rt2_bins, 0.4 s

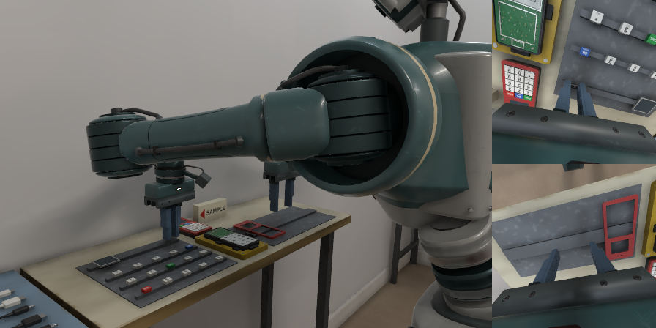R 424 -194 59, 0 0 -100, 0 100 0, 55. L 522 100 31, 0 0 -100, -7 100 0, 13. Base. Camera -149 642 341, 63 -76 -17, -76 -65 2

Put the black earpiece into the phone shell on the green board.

0 128 128 128 128 128 128 127 105 76 139 128 128 118 230 128 128 128
